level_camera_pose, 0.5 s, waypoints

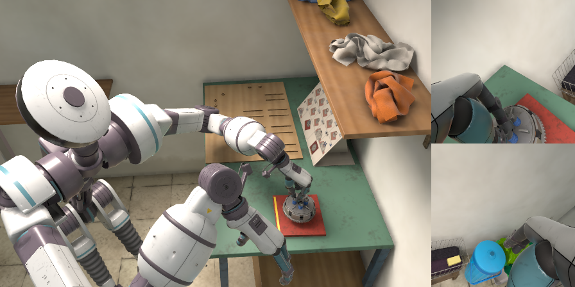R 83 893 507, 0 100 0, 75 0 -66, 119, tips 21 -14 152, 30 130 154, 6 130 155. L 264 1219 954, 0 100 0, -97 0 23, 0, tips 13 -49 153, 32 -67 156, 9 -55 87. Base. Camera 1351, -3 69 72, 100 4 0
R521723377500600500575500434119t500500500i500500500m500500500 L566805488500600500403500523000t500500500i500500500m500500500 B500500500

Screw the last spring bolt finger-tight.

L566805489500600500403500523002t504509500i497492499m500500499
